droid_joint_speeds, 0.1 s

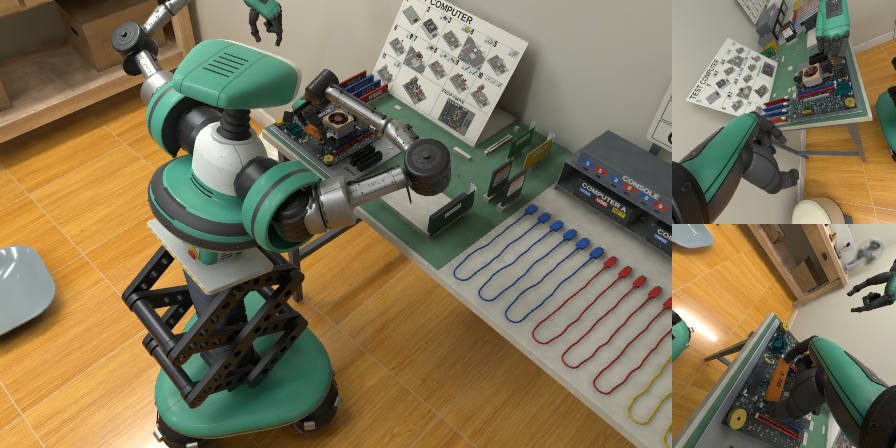R joints 122 34 -83 129 92 -63 6, 369 57 934, 26 -8 -96, 2 100 -8, 45, tips 15 5 125, 15 86 126, 7 45 63, -10 42 56, -22 42 51. L joints 1 97 43 98 127 -88 -41, 457 367 1023, -1 0 -100, -49 87 0, 28, tips 15 -17 124, 15 -77 126, 7 -43 74, -10 -40 66, -21 -39 59. Torso joints 127. Base. Camera -412 -952 1964, 43 51 -74, 76 -65 -1

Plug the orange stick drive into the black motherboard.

[0.01, 0.00, -0.22, 0.04, -0.15, 0.17, 0.05, 0.69, 0.000, 0.000, 0.000, 0.000, 0.000, 0.000, 0.000, 0.000, 0.000, 0.000, 0.000, 0.000, 0.000, 0.000, 0.000, -0.01, 0.00, 0.00, -0.01, 0.00, 0.00, -0.01, 0.70, 0.000, 0.000, 0.000, 0.000, 0.000, 0.000, 0.000, 0.000, 0.000, 0.000, 0.000, 0.000, 0.000, 0.000, 0.000, 0.001, 0.000, 0.000, 0.00]
